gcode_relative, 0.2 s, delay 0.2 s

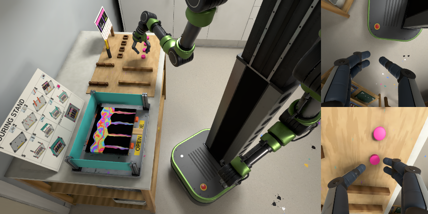R 126 -707 863, -4 2 -100, -93 36 5, 40, tips 0 -29 145, 12 28 147, -12 28 147. L 146 223 673, 5 0 -100, -100 0 -5, 20, tips 0 19 145, 12 -18 146, -12 -18 146. Base. Camera 564 298 1748, -28 -50 -82, -86 52 -2

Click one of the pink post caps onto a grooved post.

T1 G91 G1 X-0.1 Y-0.2 Z-9.6 A0.0 B0.0 C0.0 S35.7
T1 M100 (thumb) 0.0 3.7 0.1
T1 M100 (index) 0.0 -4.1 0.1
T1 M100 (middle) 0.0 -3.7 0.1
T2 G91 G1 X0.0 Y0.0 Z0.0 A0.0 B0.0 C0.0 S19.9
